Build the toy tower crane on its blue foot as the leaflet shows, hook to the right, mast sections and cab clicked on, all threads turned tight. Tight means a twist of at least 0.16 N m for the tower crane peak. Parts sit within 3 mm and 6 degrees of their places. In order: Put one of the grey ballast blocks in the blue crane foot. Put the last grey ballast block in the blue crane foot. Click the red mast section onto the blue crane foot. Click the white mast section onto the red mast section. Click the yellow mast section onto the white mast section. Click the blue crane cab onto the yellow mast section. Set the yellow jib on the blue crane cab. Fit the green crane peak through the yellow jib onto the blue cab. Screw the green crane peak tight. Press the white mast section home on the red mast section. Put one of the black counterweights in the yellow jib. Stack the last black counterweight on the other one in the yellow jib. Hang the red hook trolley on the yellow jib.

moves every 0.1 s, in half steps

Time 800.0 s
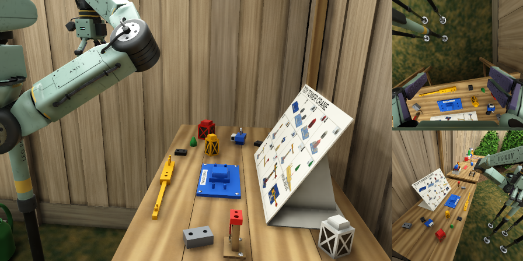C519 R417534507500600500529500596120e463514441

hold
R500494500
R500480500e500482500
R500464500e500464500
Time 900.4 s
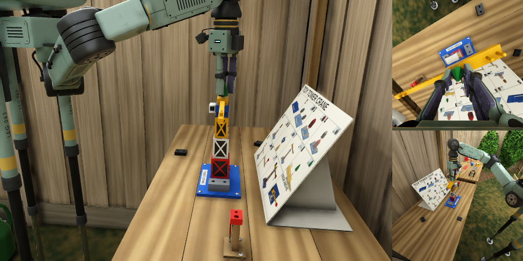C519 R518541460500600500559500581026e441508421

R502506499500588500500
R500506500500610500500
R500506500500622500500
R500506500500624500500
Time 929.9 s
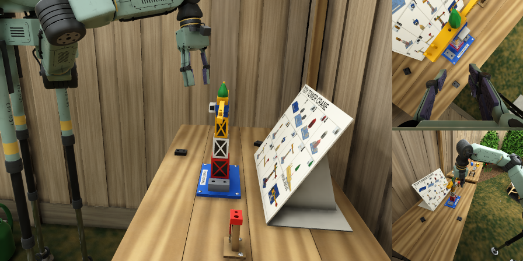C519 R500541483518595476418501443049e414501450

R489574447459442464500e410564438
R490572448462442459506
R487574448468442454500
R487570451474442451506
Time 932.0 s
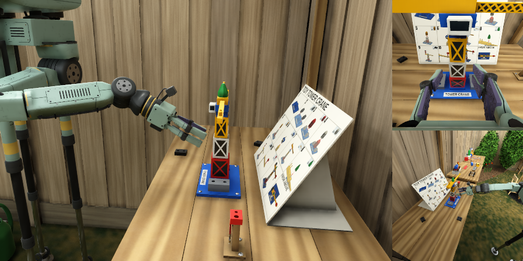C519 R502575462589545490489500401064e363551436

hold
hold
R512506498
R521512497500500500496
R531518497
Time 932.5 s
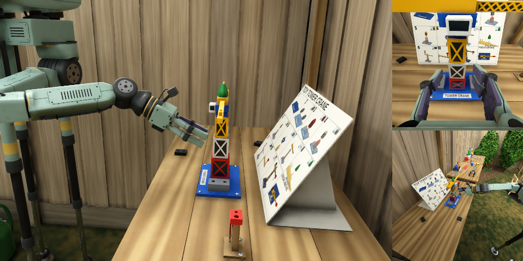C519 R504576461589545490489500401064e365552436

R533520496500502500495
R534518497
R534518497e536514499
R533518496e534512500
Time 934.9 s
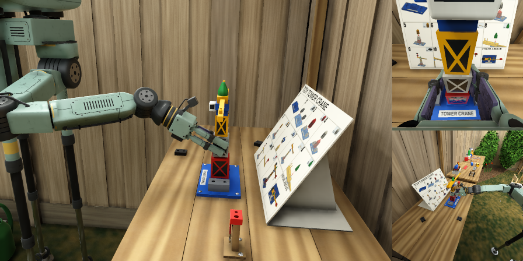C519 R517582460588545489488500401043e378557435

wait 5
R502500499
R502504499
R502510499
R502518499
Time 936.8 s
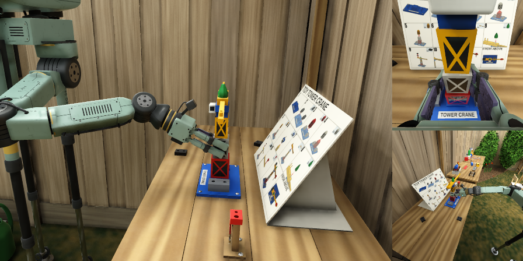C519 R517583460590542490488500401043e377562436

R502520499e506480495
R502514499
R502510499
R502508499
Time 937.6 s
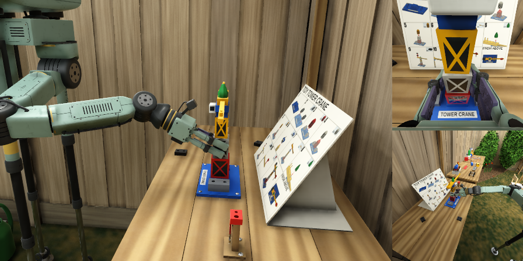C519 R517584460589544489488500401045e377560436

hold
hold
hold
hold
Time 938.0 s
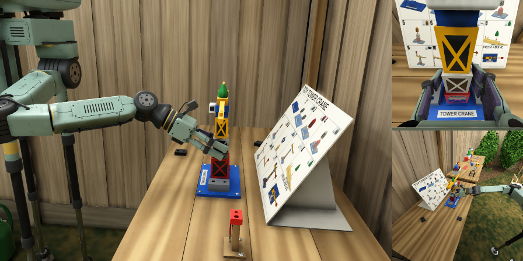C519 R517584460589545489488500401060e378559435

R493496501
R480488501
R466480503
R457474505500498500503
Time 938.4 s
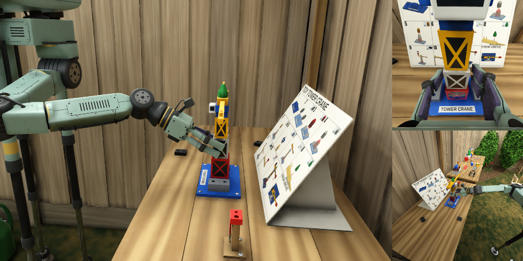C519 R513582460589545489488500401060e374557435

R453470506
R453470506e452472502
R460476505e460472503
R471482503
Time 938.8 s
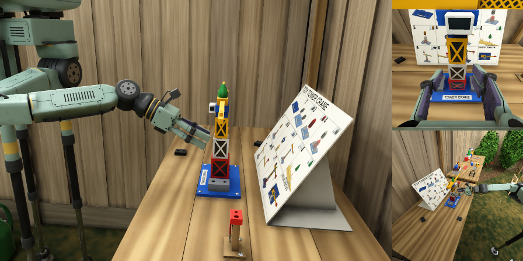C519 R504576461589545490489500401063e365552436

R483490501
hold
hold
hold
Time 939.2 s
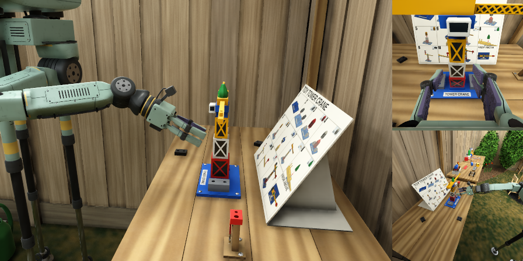C519 R502575462589545490489500401063e362551436

hold
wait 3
R500496500502500506500
R497488500502500512500
R494478500503500521500
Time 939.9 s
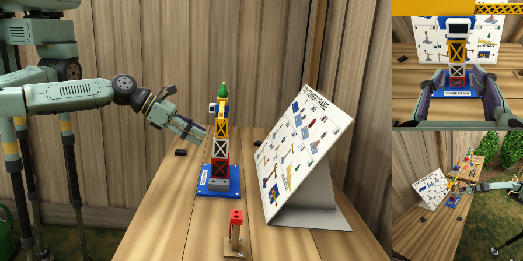C519 R501574462587549490489500401063e364546435

R493472498502500530500
R492468499503500537500
R491466502504500539500e537380513
R491464502504500539500e538396517
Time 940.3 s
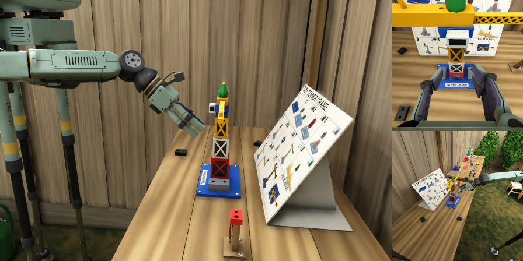C519 R500568461573568492489500401063e370523436

R491462502504500539500e544418518
R491462502504500539500
R491466502506500537500e553466510
R491464502506500537500e559486505
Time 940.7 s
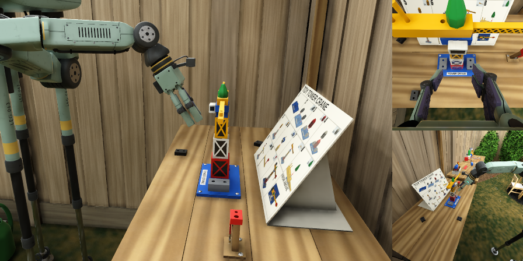C519 R498560462552585494489500401063e379510439

R490464501504500539500e565498502
R490464501504500539500e572502504
R490464501504500539500e576500509
R490464501504500539500e574498513
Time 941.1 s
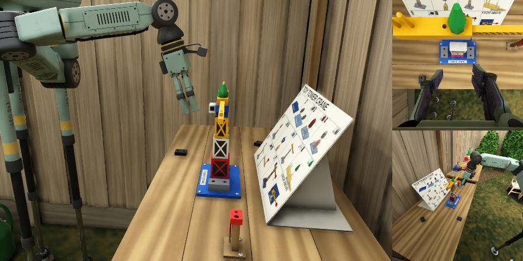C519 R496552462528596497489500401063e393509440

R490466501503500537500e569486520
R493470501503500531500
R494476500501500526500
R494484500500500518500
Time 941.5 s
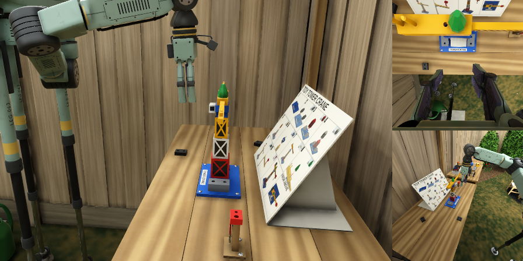C519 R494546462506600500489500401063e405506444

R497490500500500513500
hold
hold
hold
hold
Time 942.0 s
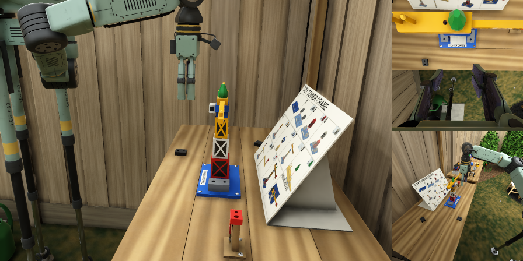C519 R494544462500600500489500401063e408505446

R498510513
R495524528
R492540549500502500500
R491552566500502500497
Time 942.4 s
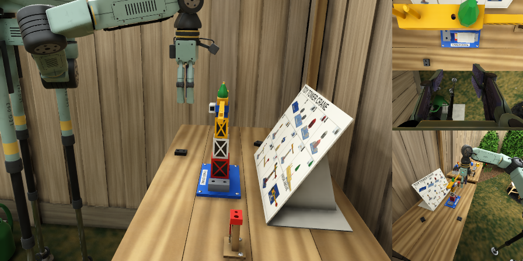C519 R493549468500600500489500401063e407506445

R490560577
R489564583
R488566584502502499500
R488566584502502499496
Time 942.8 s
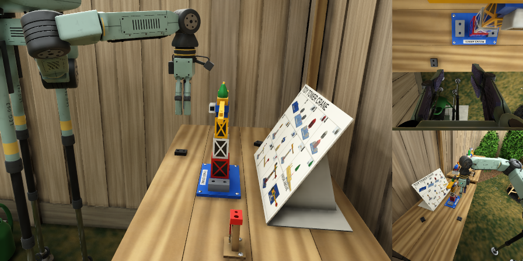C519 R491562484500600499488499401060e410509445

R486566585
R488566584501502502500
R489570583
R490574577
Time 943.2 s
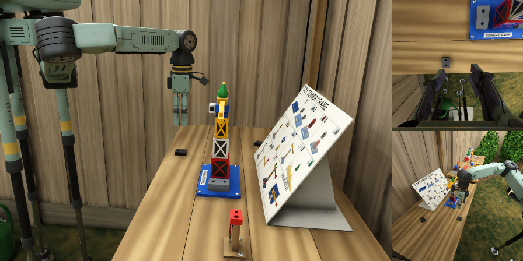C519 R488576502500600500487500401056e417512446

R491578563
R494576545502500499497
R495574525
R498562507
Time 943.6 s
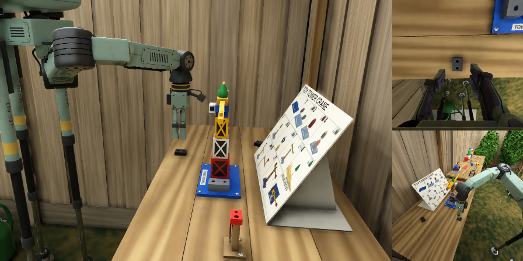C519 R487592512500600500487500401053e424518448

R500544500
R500530500
hold
R500504500
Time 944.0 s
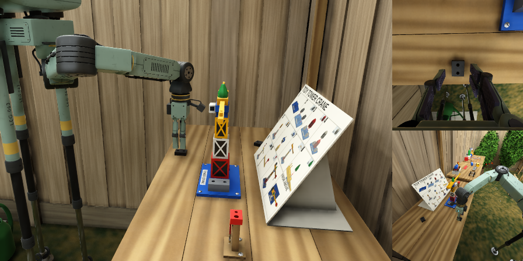C519 R487599512500600500487500401053e425521448

hold
R500500500
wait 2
R500510500500502500497
R500520500500502500493
R500528500
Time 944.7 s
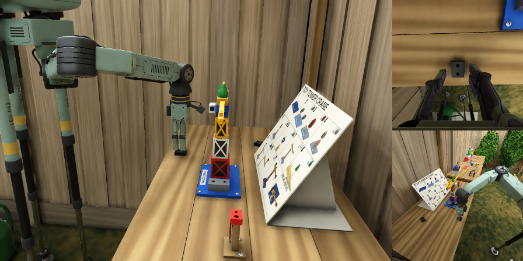C519 R486601512500600500486500401047e425522448

R502530499500500500497
R499526498e504518499
R499516498e502514499
R500508500e502508499
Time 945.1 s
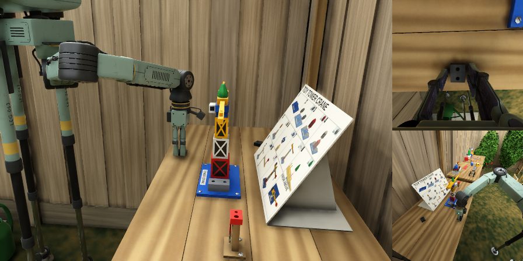C519 R486606512500600500486500401044e426525447

Re503506500
R500500500
R500500500500500500483
hold
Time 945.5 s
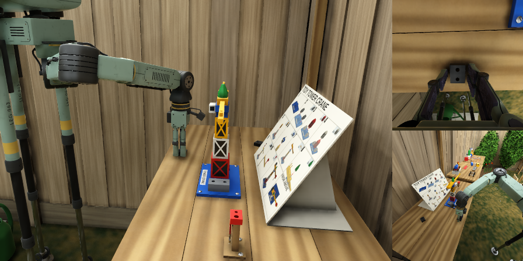C519 R487606512500600500486500401043e426526447

hold
hold
hold
hold
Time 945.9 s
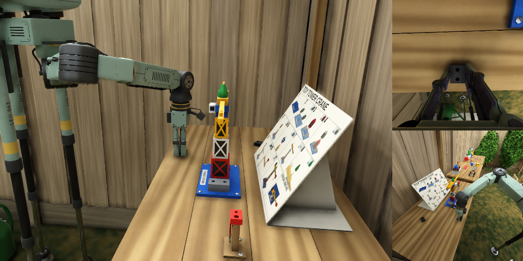C519 R487606512500600500486500401032e426526447

R500498500500500500494
R500482500
R499462498
R499434498
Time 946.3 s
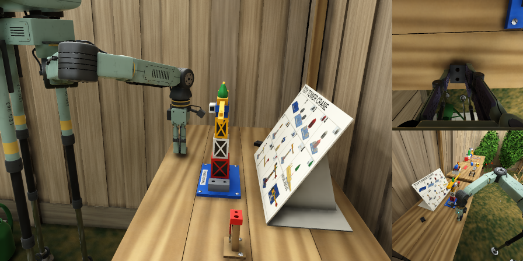C519 R487603512500600500486500401032e426524447

R500418500
R501416502
R500428500
R500450500
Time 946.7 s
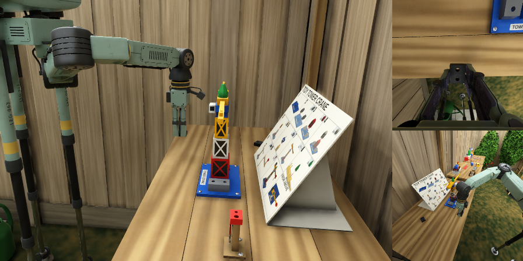C519 R486587512501600500486500401032e423516448

R500466500
R500484500
hold
hold
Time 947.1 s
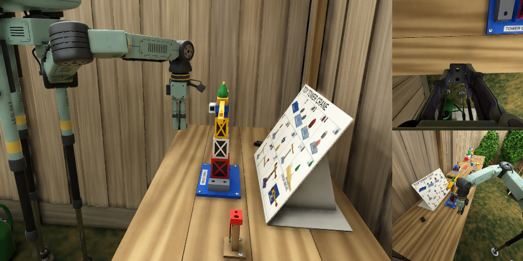C519 R486582512500600500486500401032e422514448

hold
B501502500
B503507500
B506516500
B510525500
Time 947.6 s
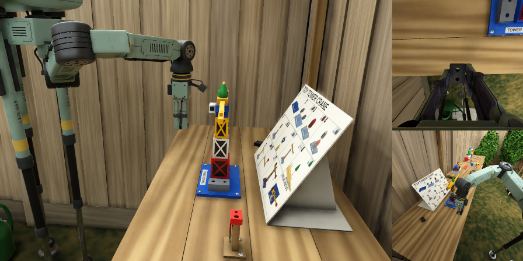C519 R488582514500600500486500401032e424514451

B512532500
B514536500
B515539500
B515539500
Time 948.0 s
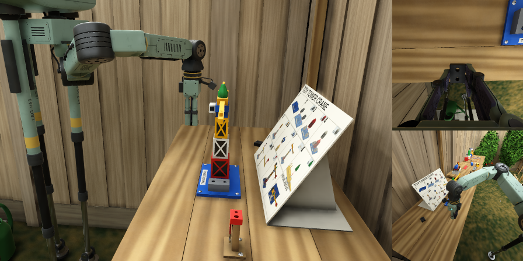C519 R498582526500600500486500401032e434514463

B514537501
R500500500 B512533501
B510527500
B508520500
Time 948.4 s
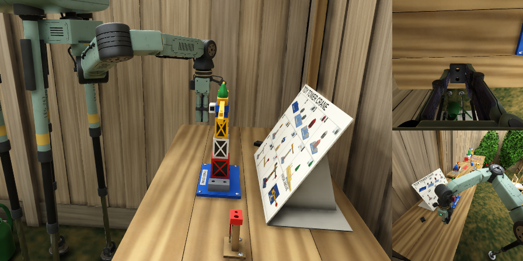C519 R507582538500600500486500401032e443514475

B504510500
hold
hold
R501486489500492500500 B500500500
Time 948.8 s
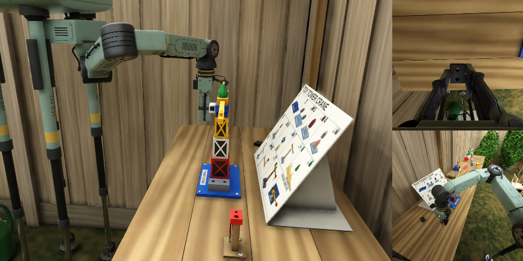C519 R509582540500600500486500401032e445514477

R505474478500480500500
R507452459500466500500
R509438445500456500500
R511426433500448500500
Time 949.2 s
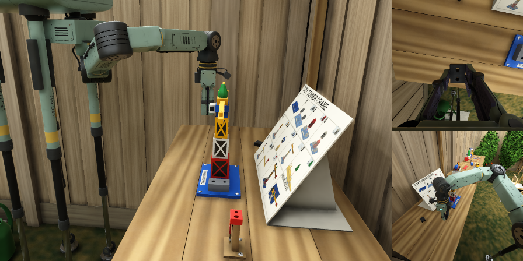C519 R510573533500600500508500400032e440513475

R511422430498444501500
R511418427498440501500
R513416429500440500500
R513420429500442500500
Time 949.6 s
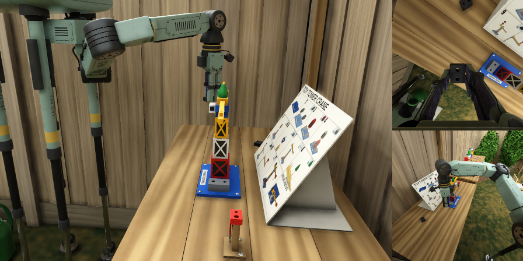C519 R513557518500600501547500412032e436511473

R513418426498440501500
R511422427497440500500
R511422427499440498500
R513424426500440500500e502474512
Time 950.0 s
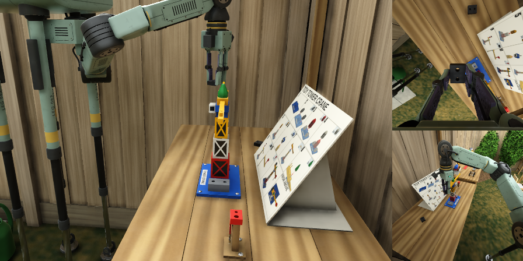C519 R515539503500600501579500439032e435509474

R515430422498440501500e503462519
R517442415497438500500e506472516
R515464416499444498500
R512500431499456498500
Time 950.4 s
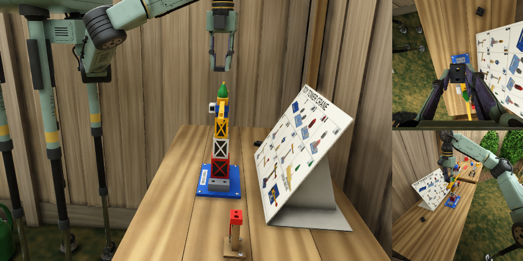C519 R518527486500600501597500477032e436504477

R508530457497474500500
R505538478497488500500
R502528493
R500516500
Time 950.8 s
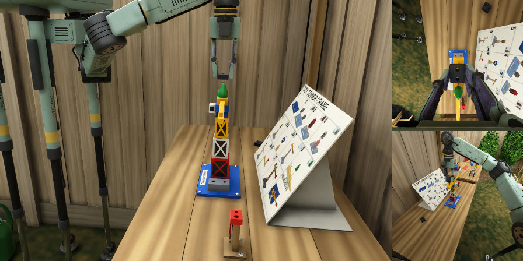C519 R519533480500600500599500489032e436508475

hold
hold
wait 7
R501500502
hold
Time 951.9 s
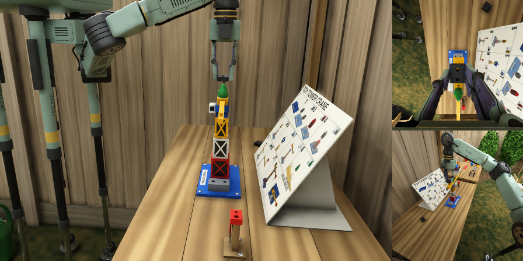C519 R519534480500600500599500489032e436508475

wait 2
R501502502500498500500
R504506505
R504508505
R501508502e494490502
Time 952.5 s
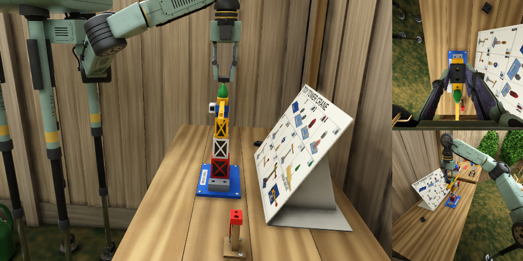C519 R520535481500600500599500490032e437509475

R500512500e491486502
R500516500e490490501
R500522500
R500524500
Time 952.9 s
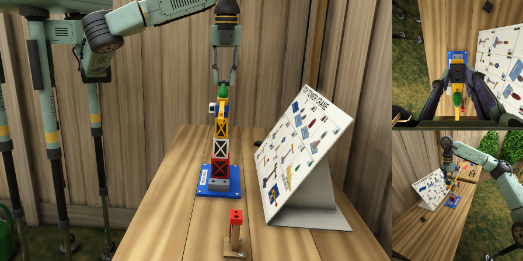C519 R520538481500600500599500490032e435507475

R500524500
R500520500
hold
R500504500
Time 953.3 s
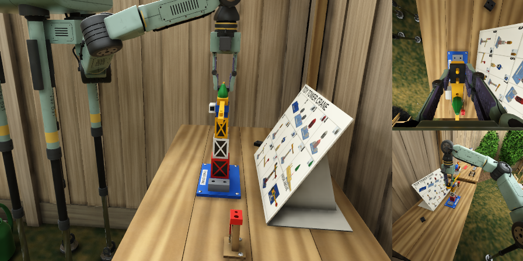C519 R520542481500600500599500489032e434509474

hold
hold
R500500500500500500512
hold
hold
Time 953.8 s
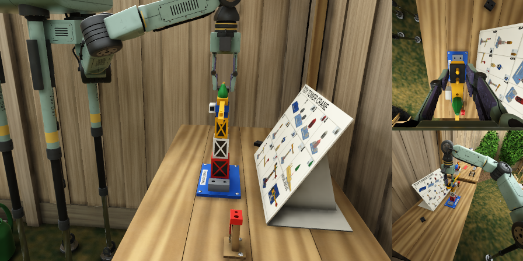C519 R520542481500600500599500489040e434509474

hold
hold
hold
R500490500
R500472500
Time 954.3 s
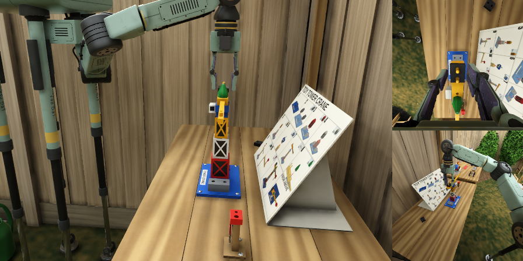C519 R520541481500600500599500489044e434509474

R508464509500502500503
R522470529500508500503
R539498548500514500504
R550536562500518500500
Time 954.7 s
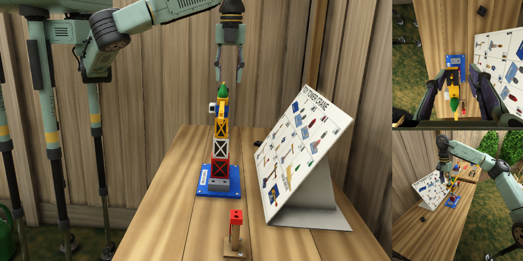C519 R525538488500600500598500483049e439506477

R557564570500520500503
R560572573500520500500
R559572576500520500500
R557570573500520500500
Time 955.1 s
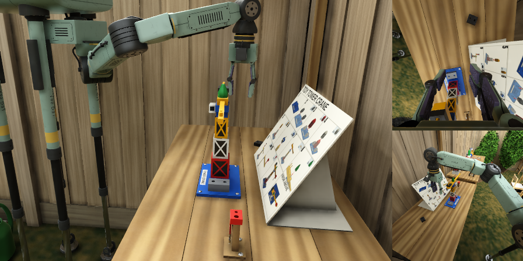C519 R537552503499600500595501469052e451511481

R558570571499520498505
R558568571500520497500
R558568571502520499505
R557570573500520500500
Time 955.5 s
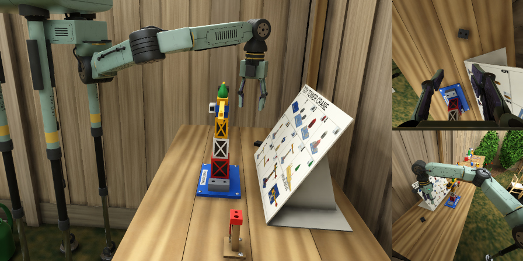C519 R550567518499600500589501455060e463517489

R557572573499520498500
R557572570500520497500
R552578564500518497504
R543584553502514499500
